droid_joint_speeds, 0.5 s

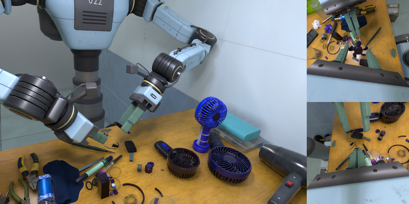R joints 54 41 -70 87 -75 63 -70, 450 -105 76, -12 69 -71, 98 17 1, 3. L joints 65 29 -87 97 81 -42 130, 446 -37 96, 11 -68 -72, -90 24 -35, 53. Torso joints 235. Camera 885 -271 405, -73 54 -42, 55 83 12

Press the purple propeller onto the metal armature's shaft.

[0.00, -0.01, 0.00, 0.00, 0.00, 0.00, 0.01, 1.00, 0.01, 0.00, 0.00, 0.00, 0.01, 0.03, 0.04, 0.61, -0.001]
